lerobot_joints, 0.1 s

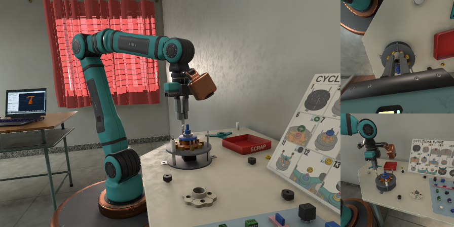R joints 27 -22 125 0 76 32, 386 -169 142, 0 -1 -100, 86 51 0, 14. Camera 491 -923 282, -19 97 -17, 98 18 -6
{"j1.pos": 27.3, "j2.pos": -21.9, "j3.pos": 125.3, "j4.pos": -0.2, "j5.pos": 76.4, "j6.pos": 32.1, "grip.pos": 12}

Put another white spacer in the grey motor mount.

{"j1.pos": 27.3, "j2.pos": -21.8, "j3.pos": 125.6, "j4.pos": -0.2, "j5.pos": 76.0, "j6.pos": 32.1, "grip.pos": 0}
